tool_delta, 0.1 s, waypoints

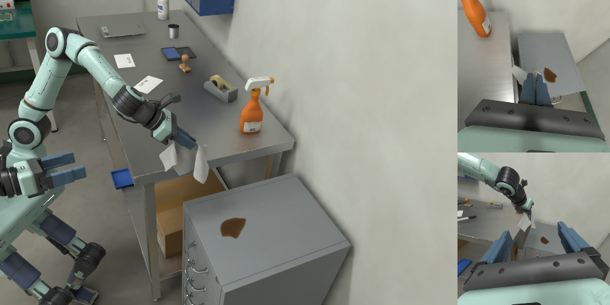R -315 651 669, 83 7 55, 54 -32 -78, 94. L -50 728 874, 74 66 10, 13 0 -99, 6. Camera 1714, 6 65 76, 100 -9 0

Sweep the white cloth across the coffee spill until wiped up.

R500500500500500500500 L485590574498501501499
